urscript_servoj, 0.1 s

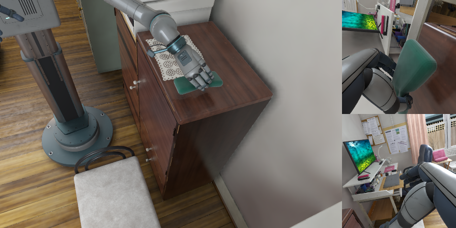R joints 143 59 74 142 39 74 -60, 457 -23 1273, 49 68 -54, 87 -46 21, 93, tips 15 -10 122, 21 103 119, 4 105 123, -13 105 119, -28 101 98. L joints 124 -12 -45 75 -112 23 85, 706 458 1094, 14 63 -76, -98 20 -2, 50, tips 15 -15 122, 21 -81 123, 4 -79 123, -12 -75 120, -28 -76 107. Torso joints 844. Camera 1111 51 1645, -47 36 -80, 50 86 9
servoj([2.4961, 1.0343, 1.2886, 2.4780, 0.6745, 1.2928, -1.0455]) # right
rq_move(0) # right
set_thumb([0.015, -0.010, 0.122]) # right
set_index([0.021, 0.103, 0.119]) # right
set_middle([0.004, 0.105, 0.123]) # right
set_ring([-0.013, 0.105, 0.119]) # right
set_little([-0.028, 0.101, 0.098]) # right
servoj([2.1704, -0.2028, -0.7887, 1.3003, -1.9509, 0.4051, 1.4874]) # left
rq_move(117) # left
set_thumb([0.015, -0.015, 0.122]) # left
set_index([0.021, -0.081, 0.123]) # left
set_middle([0.004, -0.079, 0.123]) # left
set_ring([-0.012, -0.075, 0.120]) # left
set_little([-0.028, -0.076, 0.107]) # left
set_torso([0.844])

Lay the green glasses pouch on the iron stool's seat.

servoj([2.4963, 1.0333, 1.2888, 2.4786, 0.6739, 1.2936, -1.0445]) # right
servoj([2.2093, -0.1972, -0.6798, 1.2839, -1.9595, 0.3859, 1.4042]) # left
rq_move(126) # left
set_thumb([0.015, -0.017, 0.122]) # left
set_index([0.021, -0.080, 0.123]) # left
set_middle([0.004, -0.078, 0.123]) # left
